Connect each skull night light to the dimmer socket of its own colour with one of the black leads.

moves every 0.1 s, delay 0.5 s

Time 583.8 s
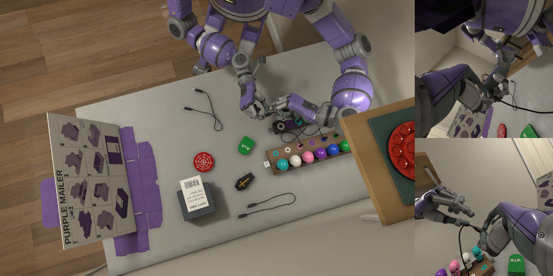C576 R553753331566529431444457429000t519535607i520555608m507545562r490543556e478762429 L558742332437577490563544436012t514472624i515433625m506457574r490460566e623730384

hold
hold
hold
hold
hold
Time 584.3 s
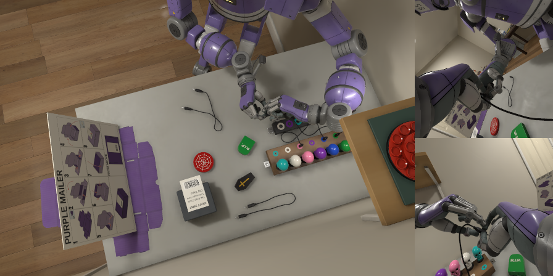C576 R553753331566529431444457429000t519535607i520555608m507545562r490543556e478762429 L555749333440579488569544443012t514472624i515433625m506457574r490460566e622734389

hold
Lt500495500i500504500
hold
Li500505500
Lt500496500i500505500
Lt500496500i500505500
Li501505500
Lt501501500i501505500
Li501505500
Lt500497499i500503499
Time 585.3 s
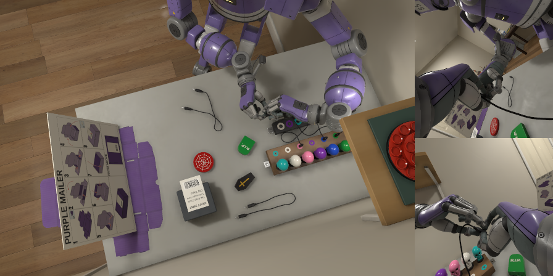C576 R553753331566529431444457429000t519535607i520555608m507545562r490543556e478762429 L555749333440579488569544443006t515468624i515438625m506457574r490460566e622734389

L500501500t501489497i501509496m500500498r500499499
Lt501482495i502514494m500500497r500500497
Lt502481494i503516493m500500497
Lm500500497r500500497
Lm500500497r500500497
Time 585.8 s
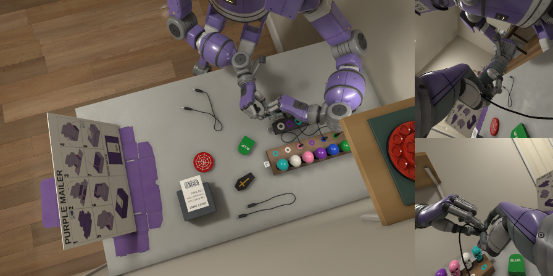C576 R553753331566529431444457429000t519535607i520555608m507545562r490543556e478762429 L555749333440579488569544443002t515468625i516444626m506457574r490460566e622734389

Lm500500497
Lm500500497r500500497
hold
Rt501505498i500495497 Lm500500497r500499497
Rt500501500i500499500e497499497
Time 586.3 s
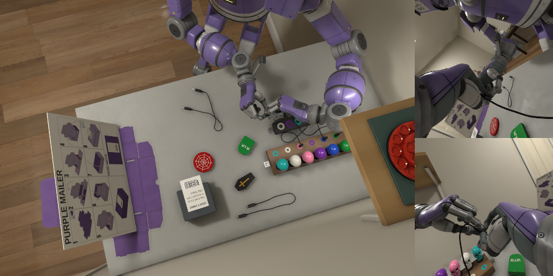C576 R553753331566529431444457429000t519535607i520555608m507545562r490543556e478762429 L555749333440579488569544443000t514464624i516445625m506456571r490460562e622734389

Rt500499500i500501500 Lm500500497r500499498
Rt500498500i500502500
Rt500497500i500503500
Rt500497500i500503500 Lm500499498r500499499
R500500500t500493501i499508500m500499504r500499503
Rt499496500m500498507r500498506
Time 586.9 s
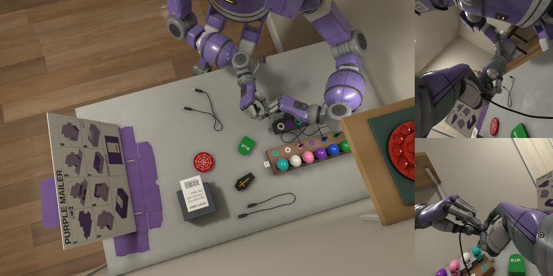C576 R553753331566529431444457429000t519535607i520555608m507545562r490543556e477762428 L555749333440579488569544443000t514464624i516445625m506456566r490459557e622734389

Rm500498508r500497507
Ri499501500m500500506r500498506
Rm500501505r500499504e497499497
hold
Rr500500502e494497493
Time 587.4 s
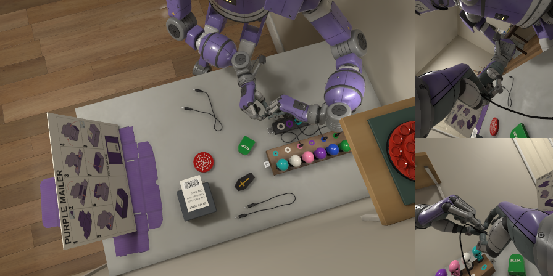C576 R553753331566529431444457429009t519529607i519562608m507544564r490543557e477762428 L555749333440579488569544443000t514464624i516445625m506455563r490458556e622734389

hold
R497500501e490497492
R493503504e485498495
R486501507e482500501 L501501499501500499500
R481497510501500499500e482501509 L502504495501499497500
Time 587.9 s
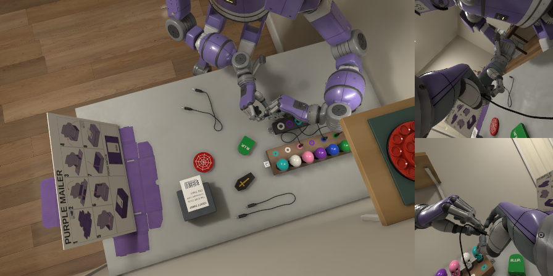C576 R553753331566529431444457429011t518528607i518565608m507544573r490540565e476761426 L555749333440579488569544443000t514464624i516445625m506455563r490458556e622734389

R482490509503501499500e486501508 L506508487502497492500
R492484504503502499500e496500501 L511513475504495485500
R498484501503502498500e502500497 L515517465505494481500
R495488502503502498500 L518518461505494480500
R488493506503502499500 L518520461505494479500
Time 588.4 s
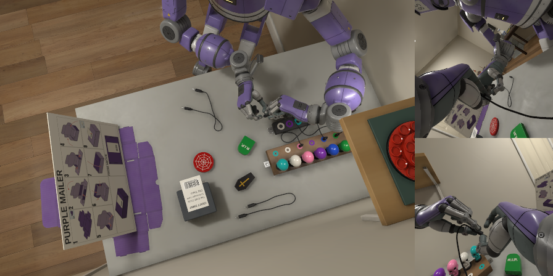C576 R549753333566529431444457429011t518528607i518565608m507544574r490540566e468761426 L555749333441580488570544444000t514464624i516445625m506455563r490458556e622733388

R484498509 L516525464505494479500
R486500507501501499500 L512532471504495483500
R493501504 L508538481502496488500
L503535491501498493500
L501526497
